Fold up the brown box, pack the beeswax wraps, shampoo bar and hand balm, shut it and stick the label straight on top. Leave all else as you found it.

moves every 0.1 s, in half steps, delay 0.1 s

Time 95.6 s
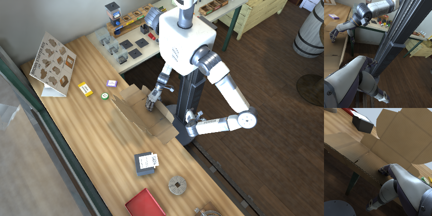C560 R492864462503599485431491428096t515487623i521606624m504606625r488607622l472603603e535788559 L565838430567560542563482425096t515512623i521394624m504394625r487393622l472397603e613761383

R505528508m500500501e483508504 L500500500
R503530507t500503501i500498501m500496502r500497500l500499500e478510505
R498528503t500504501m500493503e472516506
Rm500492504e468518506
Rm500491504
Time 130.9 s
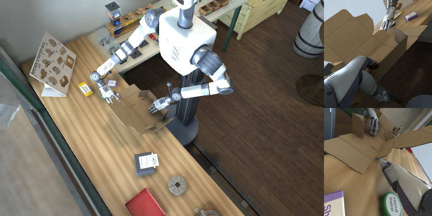C560 R414870483513599496565488425030t555604575i527642599m504655600r482645597l460624583e450793544 L495865459482598507594515531096t515510623i521398625m504396625r488396622l472399604e604793458

R563474531500504500500i500501499 Lm499509503
R564474526500510500500i501502497
R568478524500518500500i502503496
R572482522499524497500i502503495
R573484515499526497500i503503494 Lm499509504
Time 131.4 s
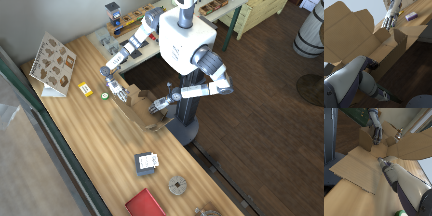C560 R428864489512599495559489420029t555604575i525641601m504655600r482645597l460624583e461793560 L495865459482598507594515531096t516509623i521398625m504396625r488396622l472399604e604793458

R571486500498528499500i501503496m503500500
R569490484500530500500i500500499
R565498468500532500500m503500499 Lt499501500
R557504458500532500500i499500500m502500499
R539508465500524500500i500504495m502501498
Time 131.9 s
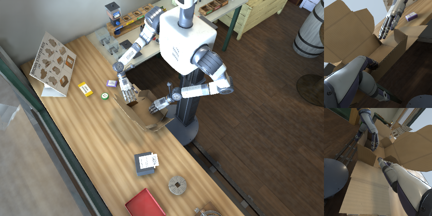C560 R446861489511599492537489408027t555604575i527640602m504653603r482645597l460624583e479793571 L495864459482598506594515531096t515510623i521398625m504396626r488396622l472399604e604793458

R517504480m501500499
hold
Lm499509502
R481502512500490500500m499499501e484500499
R456498532500476500500e454494502
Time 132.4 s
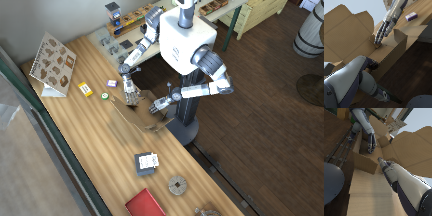C560 R451862484510599491527488404028t555604575i526641601m506653602r482645597l460624583e485794571 L495864459482598506594515531096t515511623i521398625m504396626r488396622l472399604e604793458

R425500540500468500500
R403506534501464498500m499500501
R421512535498478499500m499501500
R464512550491502499500m499501499
R520514569486526500500 Lt501499501m500509503
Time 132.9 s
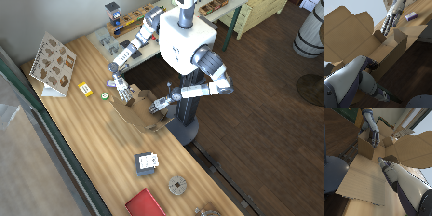C560 R435862492512599492548488413028t555604575i526641601m505653603r482645597l459624583e469792568 L495865459482598506594515531096t515510623i521398625m504396625r488396622l472399604e604793458

R554510579482540503500
R571510583482546503500
R573512584483548501500
R572520581483546501500 Lt500499500
R570528580483544501500
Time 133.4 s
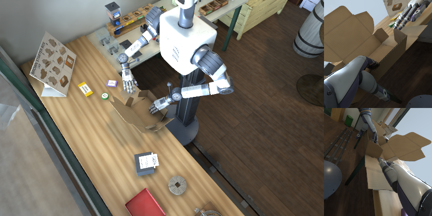C560 R447865511506597475519474405028t555604575i526641601m504653602r482645597l459624583e495786582 L495865459482598506594515531096t516510624i521398625m504396625r488396622l472399604e604793458

R570538580483542501500
R570542577483540501500
R565542569485538502500 Lt499500500m499510503
R557540560487534501500
R538528541492524502500
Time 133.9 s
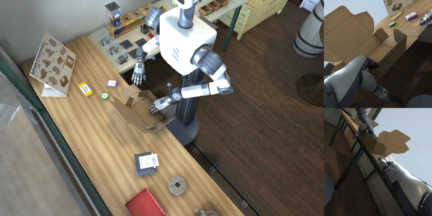C560 R464873530493592460485460410028t555604575i526641601m504653602r482645597l459624583e524782578 L495865459482598506594515531096t515509624i521398625m504396625r488396622l472399604e604793458

R518514521
R501504503
Lm498510503
hold
R497508498
